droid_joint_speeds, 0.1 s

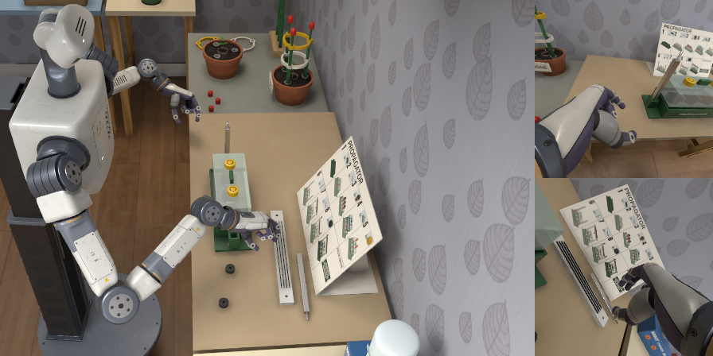R joints 26 29 -41 114 6 -66 16, 579 -125 943, 41 -18 -90, 82 50 28, 42, tips 15 19 124, 24 75 126, 6 75 125, -10 40 66, -21 39 59. L joints -38 19 52 118 87 -69 0, 299 421 921, 24 -66 -71, -94 -34 0, 33, tips 15 -14 124, 15 -80 125, 6 -44 75, -10 -40 66, -21 -39 60. Torso joints 759. Camera 522 -1214 2295, 3 71 -71, 100 2 7

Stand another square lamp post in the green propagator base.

[0.25, 0.00, 0.36, -0.86, 0.74, 0.13, -0.02, 0.56, 0.000, 0.000, 0.000, 0.000, 0.000, 0.000, 0.000, 0.000, 0.000, 0.000, 0.000, 0.000, 0.000, 0.000, 0.000, 0.00, 0.00, 0.00, 0.00, 0.00, 0.00, 0.00, 0.66, 0.000, 0.000, 0.000, 0.000, 0.000, 0.000, 0.000, 0.000, 0.000, 0.000, 0.000, 0.000, 0.000, 0.000, 0.000, 0.000]
